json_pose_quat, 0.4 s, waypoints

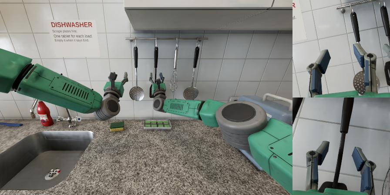R 838 -61 370, 77 10 63, 13 -99 -1, 50. L 697 136 391, 89 -6 46, -7 -100 0, 50. Base. Head 0 20. Camera 139 1 475, 94 0 -35, 0 -100 0
{"right": {"position": [0.838, -0.061, 0.370], "rotation": [0.061, -0.432, -0.024, -0.900], "gripper": 0.050}, "left": {"position": [0.697, 0.136, 0.391], "rotation": [0.029, 0.520, -0.016, 0.853], "gripper": 0.050}, "base": [0.000, 0.000, 0.000], "head": [0.000, 0.349]}

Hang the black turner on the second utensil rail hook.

{"right": {"position": [0.726, -0.062, 0.369]}, "left": {"position": [0.697, 0.135, 0.391]}}
